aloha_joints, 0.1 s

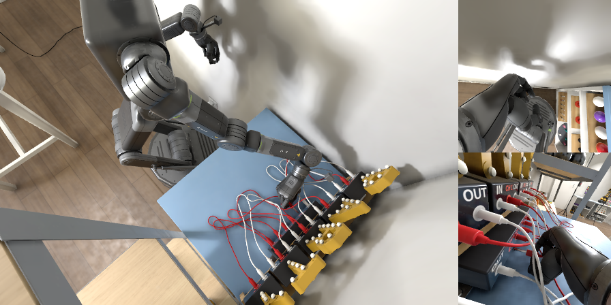R joints 35 12 25 44 -58 -100 139, 368 -569 16, -7 -47 -88, -91 -34 25, 2, tips 17 33 107, 18 57 109, 6 45 63, -10 43 56, -22 42 51. L joints -16 12 -18 141 5 -100 89, 261 114 110, 3 -64 -77, -54 -66 53, 8, tips 18 -31 106, 18 -63 108, 7 -44 74, -10 -41 66, -21 -39 60. Torso joints 362. Base. Camera 77 -608 940, 13 33 -94, 95 -30 3
[-0.273, 0.210, -0.314, 2.454, 0.084, -1.747, 1.548, 0.08, 0.018, -0.031, 0.106, 0.018, -0.063, 0.108, 0.007, -0.044, 0.074, -0.010, -0.041, 0.066, -0.021, -0.039, 0.060, 0.604, 0.210, 0.441, 0.761, -1.015, -1.743, 2.419, 0.02, 0.017, 0.033, 0.107, 0.018, 0.057, 0.109, 0.006, 0.045, 0.063, -0.010, 0.043, 0.056, -0.022, 0.042, 0.051, 0.362, 0.000, 0.000, 0.000]

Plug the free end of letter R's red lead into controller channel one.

[-0.273, 0.210, -0.314, 2.454, 0.084, -1.747, 1.548, 0.08, 0.018, -0.031, 0.106, 0.018, -0.064, 0.108, 0.007, -0.043, 0.074, -0.010, -0.040, 0.065, -0.021, -0.039, 0.060, 0.659, 0.236, 0.450, 0.668, -1.013, -1.743, 2.455, 0.00, 0.018, 0.040, 0.104, 0.020, 0.049, 0.105, 0.006, 0.044, 0.063, -0.010, 0.043, 0.055, -0.021, 0.042, 0.051, 0.362, 0.000, 0.000, 0.000]
